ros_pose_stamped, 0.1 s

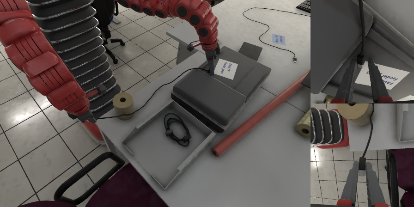R 562 -261 149, -22 18 -96, 95 -17 -25, 14. L 701 320 122, 25 20 -95, -69 72 -3, 23. Camera 981 -352 730, -42 43 -80, 69 72 2
right_pose: {position: {x: 0.5623, y: -0.2606, z: 0.1492}, orientation: {x: -0.764, y: -0.629, z: 0.029, w: 0.140}}
right_gripper: {position: 0.0141}
left_pose: {position: {x: 0.7007, y: 0.3204, z: 0.1224}, orientation: {x: -0.369, y: 0.915, z: 0.045, w: 0.157}}
left_gripper: {position: 0.0232}

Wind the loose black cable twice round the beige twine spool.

right_pose: {position: {x: 0.5624, y: -0.2607, z: 0.1492}, orientation: {x: -0.764, y: -0.629, z: 0.029, w: 0.141}}
right_gripper: {position: 0.0001}
left_pose: {position: {x: 0.7005, y: 0.3202, z: 0.1221}, orientation: {x: -0.370, y: 0.915, z: 0.044, w: 0.158}}
left_gripper: {position: 0.0000}
